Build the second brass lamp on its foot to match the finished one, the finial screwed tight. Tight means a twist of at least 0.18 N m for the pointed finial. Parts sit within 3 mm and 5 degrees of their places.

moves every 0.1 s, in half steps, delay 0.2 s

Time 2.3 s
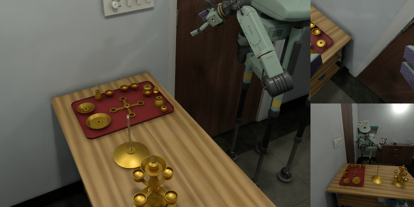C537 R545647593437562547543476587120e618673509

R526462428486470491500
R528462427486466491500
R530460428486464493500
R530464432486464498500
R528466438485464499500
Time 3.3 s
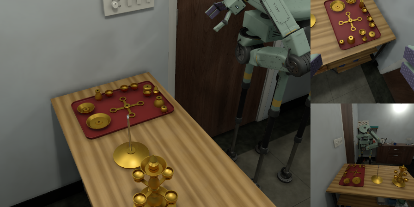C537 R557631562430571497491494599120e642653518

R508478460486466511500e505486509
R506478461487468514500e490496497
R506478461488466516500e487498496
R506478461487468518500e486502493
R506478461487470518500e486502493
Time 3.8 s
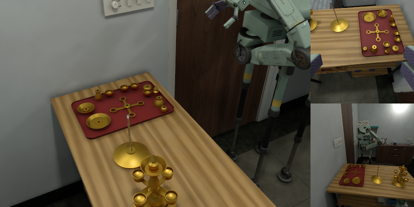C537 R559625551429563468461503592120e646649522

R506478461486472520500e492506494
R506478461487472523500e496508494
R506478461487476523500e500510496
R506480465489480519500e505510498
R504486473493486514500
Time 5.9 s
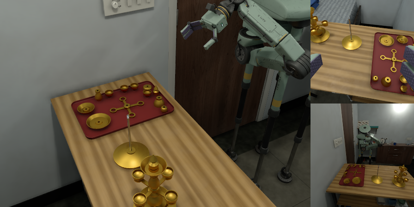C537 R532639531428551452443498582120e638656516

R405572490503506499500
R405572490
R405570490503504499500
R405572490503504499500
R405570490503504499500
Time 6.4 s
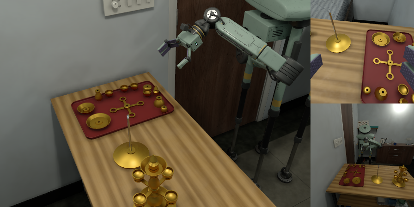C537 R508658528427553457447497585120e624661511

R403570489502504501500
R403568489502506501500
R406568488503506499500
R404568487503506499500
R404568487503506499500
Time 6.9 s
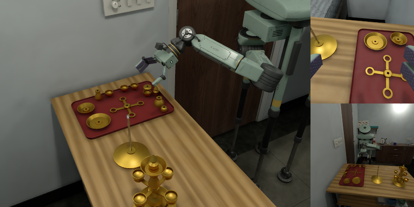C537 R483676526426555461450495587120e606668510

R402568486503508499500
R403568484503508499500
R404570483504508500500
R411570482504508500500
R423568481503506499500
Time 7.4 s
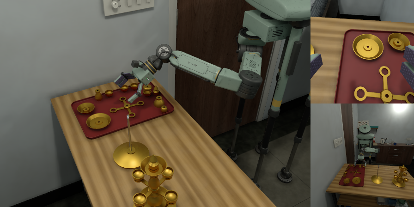C537 R459693522425558467455494589120e588677512

R443554484
R463538489
R483520494
hold
hold
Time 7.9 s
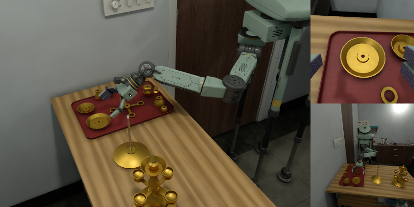C537 R442708518425559471459492591120e575685517

hold
R488510497
R478524494
R464542492
R459548489500502500500
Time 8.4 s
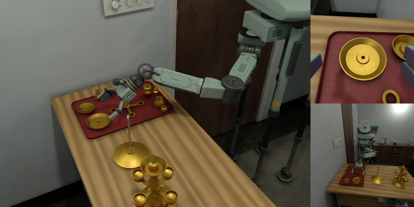C537 R440710518425559471459492591120e574686517

R460546490
R473534491
R481524493
R489514495
R494506499
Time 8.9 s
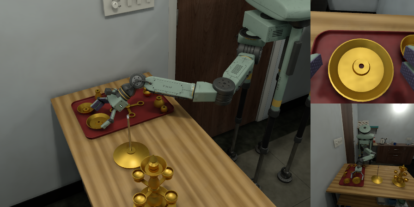C537 R431720515425559472460492591120e567691521

hold
hold
R501500498502500501473
hold
hold
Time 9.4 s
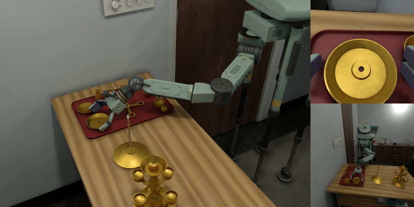C537 R430722515424559472460492591120e566692522

hold
hold
hold
hold
hold
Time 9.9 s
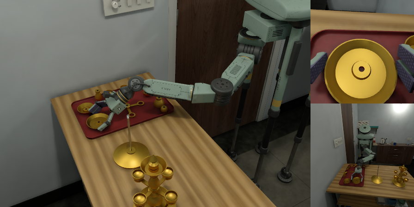C537 R430722515424559472460491591106e566692522

hold
hold
R500484500
R501464498
R503434493
R510412485500498500500
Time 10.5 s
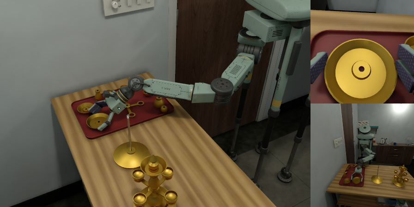C537 R430721515424559472460491591106e566692522

R517400473500496500500
R525396466500496500500
R530396461500494500500
R533396463500494500500
R537398460500492500500
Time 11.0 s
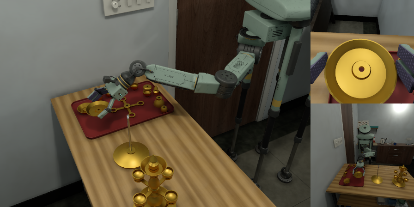C537 R434698509425559470458492590106e568681521

R542404454500492500500
R549412444500490500500
R557424437500490500500
R562440428500488500500
R566456419498488499500
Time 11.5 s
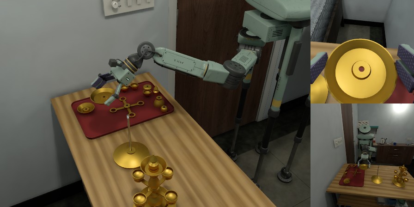C537 R444674497427559465451491587106e573669519

R566472414500488500500
R569484411500488500500
R566496414500490500500
R560506422500490500500
R542512445
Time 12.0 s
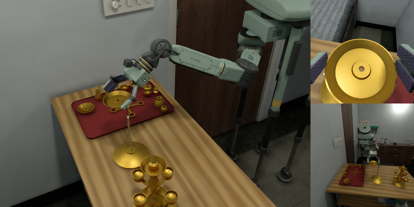C537 R461665475431559458443492582106e584665515

R525516466498496499500
R511510486
hold
hold
hold
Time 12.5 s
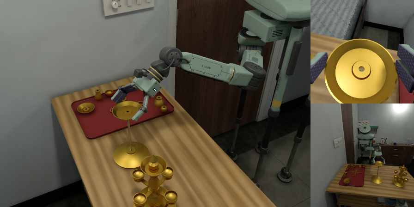C537 R469668464433559455439492579106e591667513

hold
R499504502502500501500
R499508502
R497510501
R500510500
R500510500
R500512500
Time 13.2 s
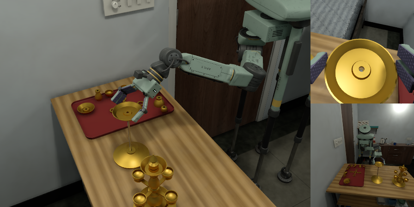C537 R469670465433559455439491579106e591668512

R500512500
R502512501
R502510501
R500510500
R500508500
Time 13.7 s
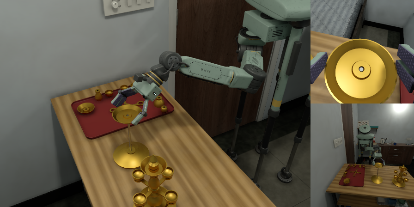C537 R469673465433559455439491579106e592669512

R500508500
hold
R502504501502500501500
hold
hold
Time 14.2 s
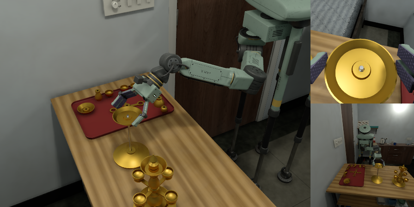C537 R469674465433559455439491579106e592670512

hold
R500498500
R500506500
R500524500
R500548500
R500572500
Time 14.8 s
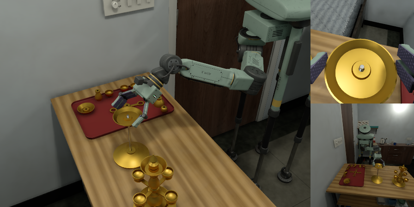C537 R469676465433559456439491579106e593671511

R500588500
R500598500
R502598501
R502598501
R500582500e512538499
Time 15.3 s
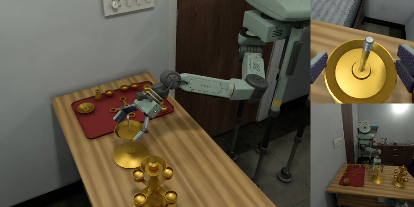C537 R469694464433559455439491579106e596681510

R500564500
R502542501
R502528501
R500516500498500499514
R500504500
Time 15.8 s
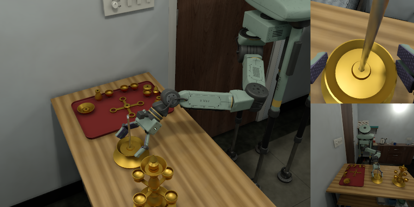C537 R469714465433559456440491579106e598691509

hold
hold
hold
hold
hold
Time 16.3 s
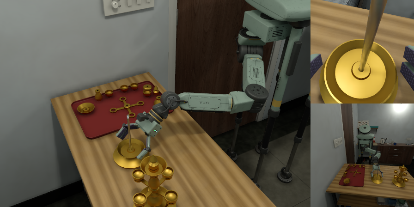C537 R469716465433559455440491579120e598692509

hold
R508488506
R518476513
R525470526
R527472540
R532478562503502499500
R539478581504504497460
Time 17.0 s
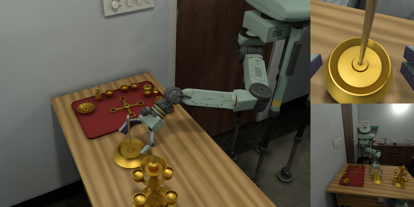C537 R473711468433559455439491579120e602690509

R542482592504508495460
R543484599504510495460
R544488597507512495460
R543490599508514493460
R543488600507512495460e532480498
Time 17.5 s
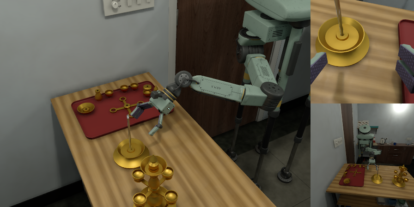C537 R483706490432561460444491582104e612688508

R541486600504508495460e524480501
R541486600504506497462e517484502
R540486601504506497500e513482502
R540484601e504480502
R540484601502504496500
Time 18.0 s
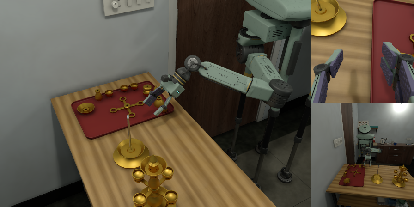C537 R495703515431565468450489586059e620685508

R538486601
R540488601503504499500
R536488595
R532492582504502497500
R518498560
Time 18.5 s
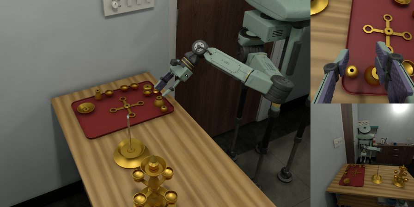C537 R505699541431566471452489587044e620680508

R509504537501502498500
R503504517
hold
hold
hold
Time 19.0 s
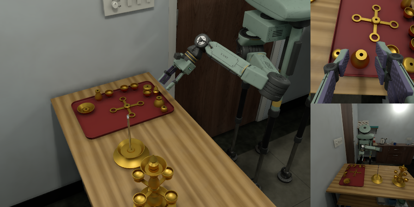C537 R509699552431567472453489588044e616677508

hold
R493514497
R484528492
R474548490
R469556487
R472552489
R478542491
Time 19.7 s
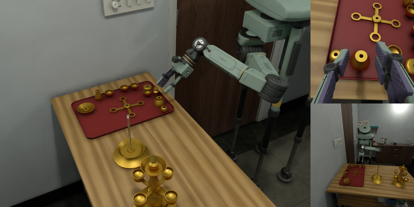C537 R506704550431567472453489588044e614680508

R487528494
R491518496
R496508498
hold
hold
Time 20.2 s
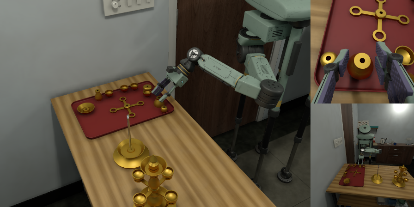C537 R501714548431567472453488588044e612685508

R500498500500500500470
hold
hold
hold
hold
